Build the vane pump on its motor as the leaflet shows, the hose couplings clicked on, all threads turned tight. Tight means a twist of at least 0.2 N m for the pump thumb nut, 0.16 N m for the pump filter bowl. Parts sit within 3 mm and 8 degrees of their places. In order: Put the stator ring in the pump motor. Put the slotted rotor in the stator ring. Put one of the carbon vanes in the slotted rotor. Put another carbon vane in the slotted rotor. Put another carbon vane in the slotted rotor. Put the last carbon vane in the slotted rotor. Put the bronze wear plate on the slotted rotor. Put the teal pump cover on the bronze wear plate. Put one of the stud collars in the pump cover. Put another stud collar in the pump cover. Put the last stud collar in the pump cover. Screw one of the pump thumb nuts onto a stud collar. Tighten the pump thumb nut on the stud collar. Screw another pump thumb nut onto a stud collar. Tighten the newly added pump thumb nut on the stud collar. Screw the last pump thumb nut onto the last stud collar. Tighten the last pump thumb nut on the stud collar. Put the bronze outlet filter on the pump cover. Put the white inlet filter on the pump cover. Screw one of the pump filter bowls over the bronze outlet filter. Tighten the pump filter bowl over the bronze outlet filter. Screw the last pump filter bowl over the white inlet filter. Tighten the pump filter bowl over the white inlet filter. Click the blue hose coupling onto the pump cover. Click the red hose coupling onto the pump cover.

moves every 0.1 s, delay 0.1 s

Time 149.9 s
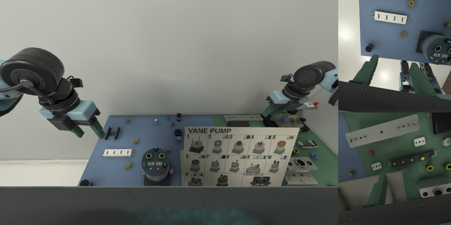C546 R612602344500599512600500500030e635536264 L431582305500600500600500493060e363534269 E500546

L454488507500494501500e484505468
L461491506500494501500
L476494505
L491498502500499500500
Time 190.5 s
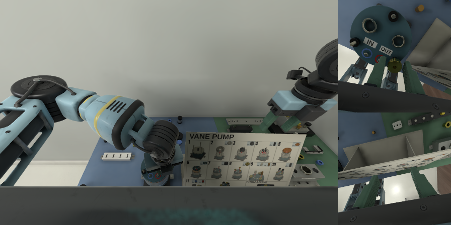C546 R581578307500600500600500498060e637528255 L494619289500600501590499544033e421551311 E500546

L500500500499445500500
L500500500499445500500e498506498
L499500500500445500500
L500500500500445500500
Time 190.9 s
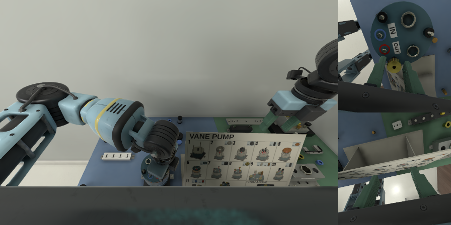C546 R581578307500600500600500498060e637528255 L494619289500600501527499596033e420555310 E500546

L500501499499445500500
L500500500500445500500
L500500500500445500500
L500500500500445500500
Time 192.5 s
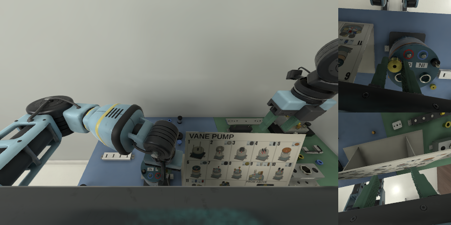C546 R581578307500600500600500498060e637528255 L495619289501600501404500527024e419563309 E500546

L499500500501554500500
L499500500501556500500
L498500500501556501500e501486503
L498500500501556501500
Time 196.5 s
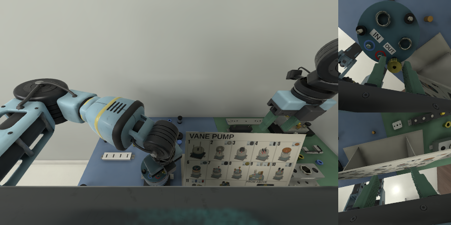C546 R581578307500600500600500498060e637528255 L494619289500600501571499570032e421552311 E500546

L500500500499445500500
L499500500499445500500
L499500500500445500500
L500501499500445500500
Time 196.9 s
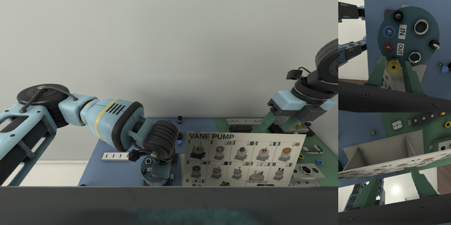C546 R581578307500600500600500498060e638528255 L494619289500600501496499600032e420556310 E500546

L500501500500445500500
L500500500500445500500
L500500500499445500500e499508498
L500500500499445500500
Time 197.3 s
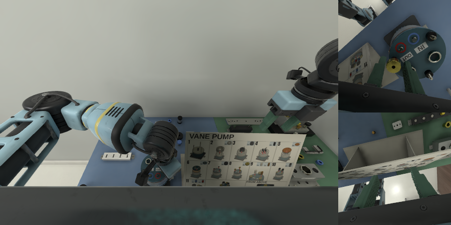C546 R581578307500600500600500498060e637528255 L494619289500600501423500564032e419561309 E500546

L500500500500448500500
L500500500500468500500
L500500500500489500500
hold
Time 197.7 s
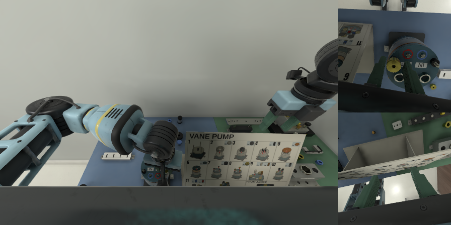C546 R581578307500600500600500498060e637528255 L494619289500600501402500520032e419564309 E500546

L500500500500500500488
L500500500
hold
hold
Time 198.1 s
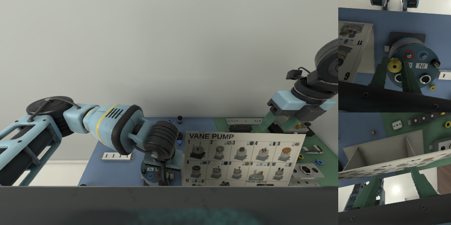C546 R581578307500600500600500498060e637528255 L494619289501600501402501520024e419564309 E500546

L499500500500504500500
L499500500500524500500
L499500500501544500500
L499500500501554500500
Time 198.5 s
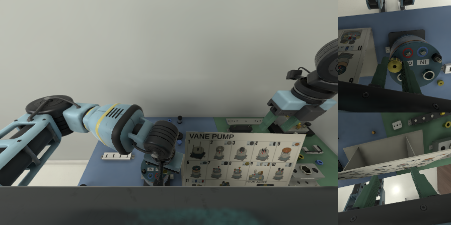C546 R581578307500600500600500498060e637528255 L495619289501600501414500551024e419562309 E500546

L499500500501556501500e501486503
L498500500501556501500
L498500500501556501500
L498500501501556501500
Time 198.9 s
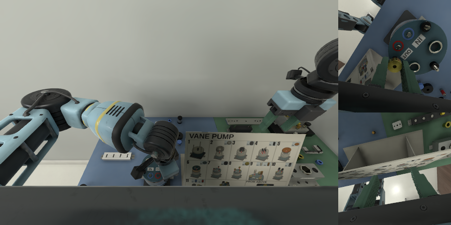C546 R581578307500600500600500498060e637528255 L495619289501600501480499598024e419558310 E500546

L499500501501556501500
L499500501501556500500e502487502
L499500501501556500500
L499500501501556500500
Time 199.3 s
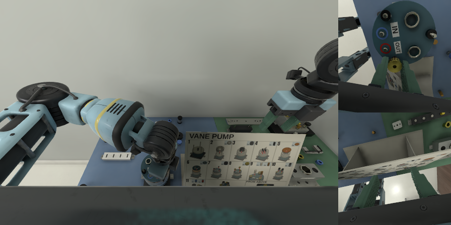C546 R581578307500600500600500498060e637528255 L495619289501600501559499580024e420553311 E500546

L499500501501556500500
L499500501501556500500
L499500501502556500500e503488501
L499500501502556500500
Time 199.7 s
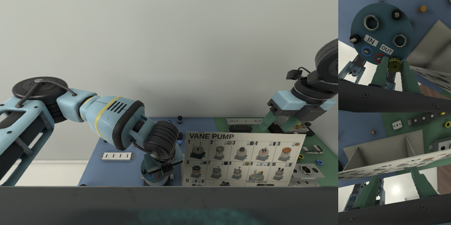C546 R581578307500600500600500498060e637528255 L494620289501600500598499520024e421551311 E500546

L500500501501556500500
L500500501501556500500
L500500501501556500500
L500500501501555500500
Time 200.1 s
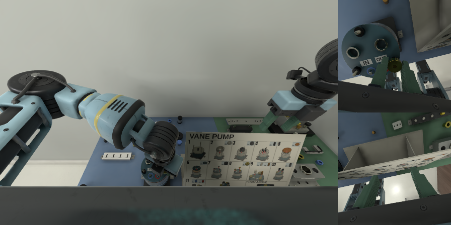C546 R581578307500600500600500498060e638528255 L494620289501600501580500440024e422547311 E500546

L500500501501555500500e504489500
L500500501501555500500
L500500501501551500510
L500500501501532500508
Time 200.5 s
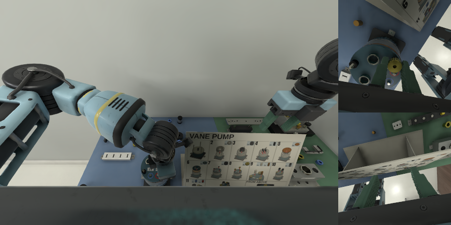C546 R581578307500600500600500498060e637528255 L494620289501600500502500400027e423543311 E500546

L500500501501512500500
hold
hold
hold
L500500500500476500500
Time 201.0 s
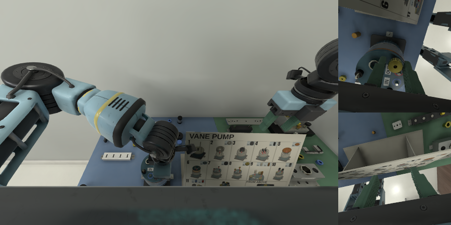C546 R581578307500600500600500498060e637528255 L494620289501600501491501400032e423542311 E500546

L500500500500453500500
L500500500499446500500
L500500500499445500500
L500500500499444500500e499505500
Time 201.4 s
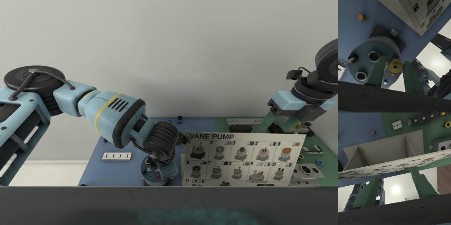C546 R581578307500600500600500498060e637528255 L494620289501600501553500415032e422545311 E500546

L500500500500445500500
L500500500500445500500
L500500500499445500500
L500500500499445500500
